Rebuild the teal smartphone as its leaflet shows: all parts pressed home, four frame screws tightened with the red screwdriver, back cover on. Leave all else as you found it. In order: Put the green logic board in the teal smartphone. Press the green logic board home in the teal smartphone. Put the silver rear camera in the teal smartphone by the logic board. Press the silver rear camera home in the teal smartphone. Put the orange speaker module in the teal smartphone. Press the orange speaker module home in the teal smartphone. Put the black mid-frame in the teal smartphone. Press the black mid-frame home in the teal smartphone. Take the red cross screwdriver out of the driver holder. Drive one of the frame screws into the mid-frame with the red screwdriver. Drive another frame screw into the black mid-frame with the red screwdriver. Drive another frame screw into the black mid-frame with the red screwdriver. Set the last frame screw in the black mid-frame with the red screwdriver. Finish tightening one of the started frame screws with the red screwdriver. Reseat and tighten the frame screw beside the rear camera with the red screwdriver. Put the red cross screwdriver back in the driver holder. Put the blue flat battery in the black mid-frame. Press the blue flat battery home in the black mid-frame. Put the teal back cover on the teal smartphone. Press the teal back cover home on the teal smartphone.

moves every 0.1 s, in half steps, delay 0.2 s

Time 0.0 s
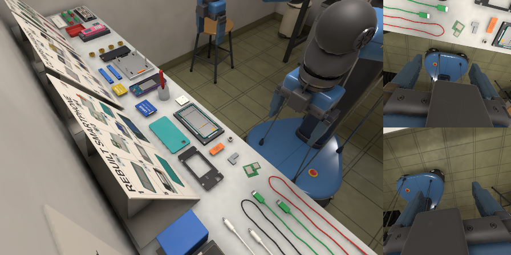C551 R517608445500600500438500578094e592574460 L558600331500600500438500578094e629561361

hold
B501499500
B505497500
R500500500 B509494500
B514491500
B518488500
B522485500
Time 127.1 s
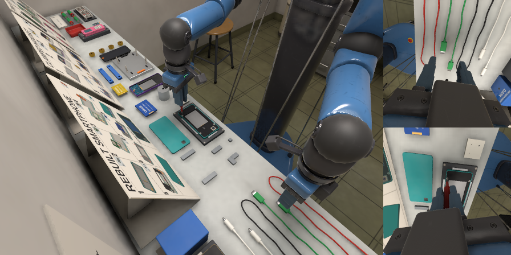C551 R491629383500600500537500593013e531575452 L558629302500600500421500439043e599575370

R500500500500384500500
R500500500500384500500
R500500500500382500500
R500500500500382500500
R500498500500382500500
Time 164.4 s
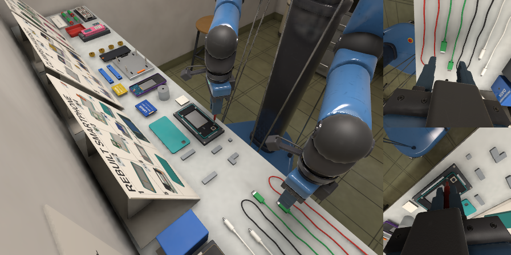C551 R519630373500600500525500403013e533575451 L558629302500600500421500439043e599575370

R500500502500594500500
R500500502500614500500
R500500500500616500500
R500500500500618500500
R500500500500618500500
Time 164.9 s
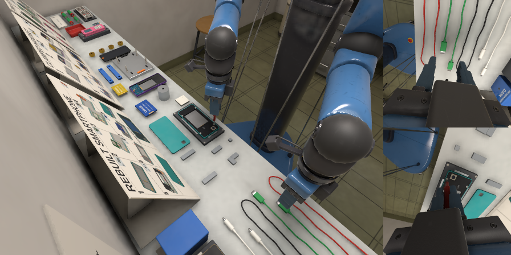C551 R518630373500600500438500421013e533575451 L558629302500600500421500439043e599575370

R502500500500618500500
R502500500500616500500
R500500500500616498500
R500500500500618498500
R500500500500618500500
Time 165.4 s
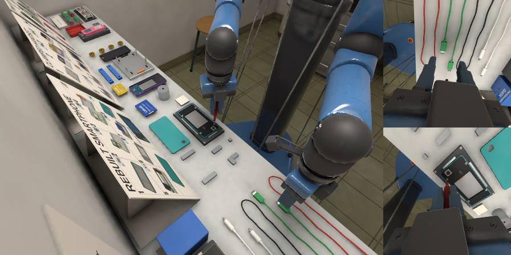C551 R519630373500600500401500510013e533575451 L558629302500600500421500439043e599575370

R500500500500616500500
R500500500500618500500
R500500500500618500500
R500500500500618500500
R500500500500618500500
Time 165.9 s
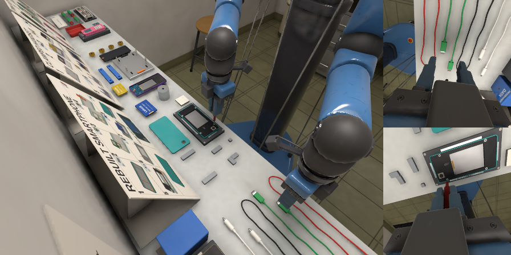C551 R519630373500600500466500594013e533575451 L558629302500600500421500439043e599575370

R500500500500618500500
R500500500500618500500
R500500500500616500500
R500500500500616500500
R500500500500618500500
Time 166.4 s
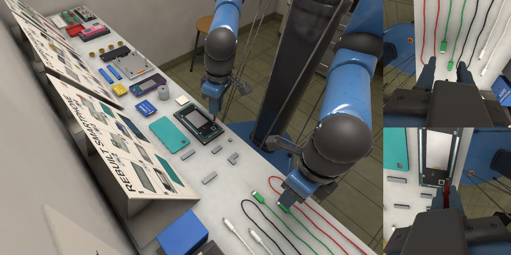C551 R518630373500600500570499571013e533575451 L558629302500600500421500439043e599575370

R500498500500610502500
R500492500500568502500
R500484500500524500500
hold
hold
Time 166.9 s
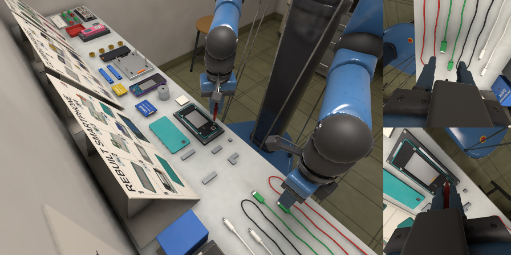C551 R518629373500600500600500504013e533575451 L558629302500600500421500439043e599575370

hold
R497488497500482500500
R493478494500462500500
R492482492500438500500
R492492492500420500500
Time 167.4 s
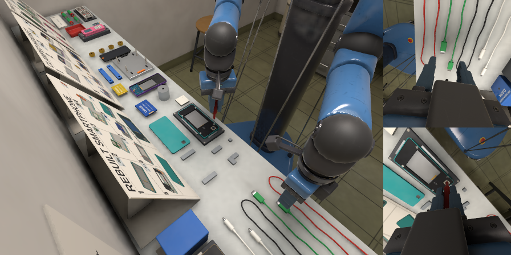C551 R518626372500600500598500518013e533574450 L558629302500600500421500439043e599575370

R491496494500412500500
R491496494500410500500
R491498494500410500500
R491498494500410500500
R493498494500412500500
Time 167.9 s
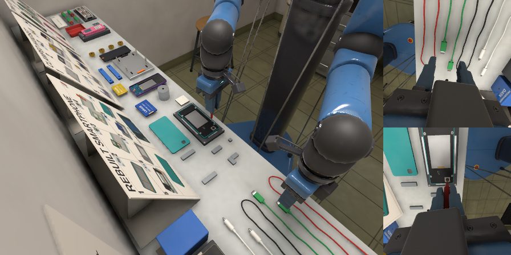C551 R515625370500600500547500588013e532574448 L558629302500600500421500439043e599575370

R493498492500410500500
R493498494500410500500
R493500494500410500500
R493500494500410500500
R491498494500410500500
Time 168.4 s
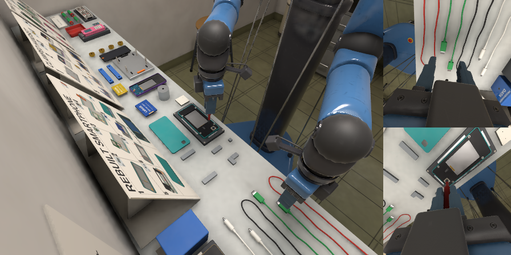C551 R513624368500600500464500593013e532574446 L558629302500600500421500439043e599575370

R493500494500410500500
R493500494500412500500
R493500494500410500500
R493500494500410500500
R493500494500410500500
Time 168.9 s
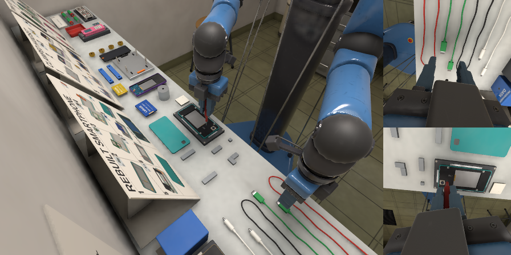C551 R511624367500600500409500541013e531574444 L558629302500600500421500439043e599575370

R491500494500410500500
R491500494500410500500
R491502494500410500500
R492504492500410500500
R492506492500414500500
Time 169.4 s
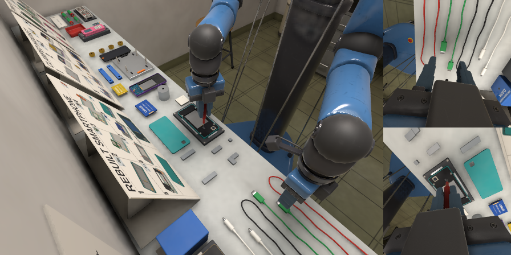C551 R509625365500600500409500458013e530573442 L558629302500600500421500439043e599575370

R491512494500438500500
R493516496500466502500
R497512497500484502500
hold
hold
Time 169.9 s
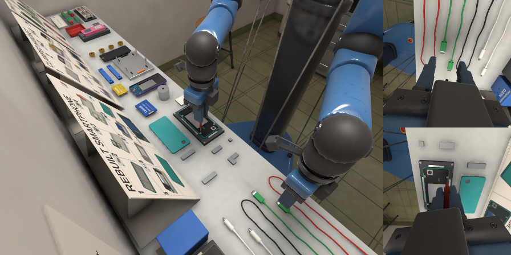C551 R507628363500600500440500420013e529573440 L558629302500600500421500439043e599575370

hold
R500504500
R500508500
R500510500
R500508500500508500500
R500504500500546500500
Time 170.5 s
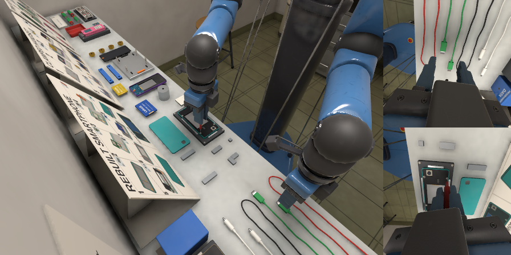C551 R507630363500600500440500420013e529573440 L558629302500600500421500439043e599575370

R500502500498586500500
R500502500498606500500
R500502500500610498500
R500502500500610498500
R500502500500610500500
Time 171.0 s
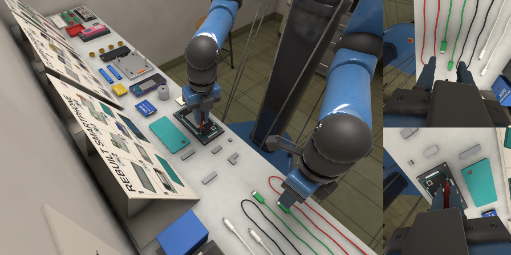C551 R507630363500600500402500482013e529573440 L558629302500600500421500439043e599575370

R502502500500610500500
R502502500500610500500
R500502500500610500500
R500502500498610500500
R500502500498610500500
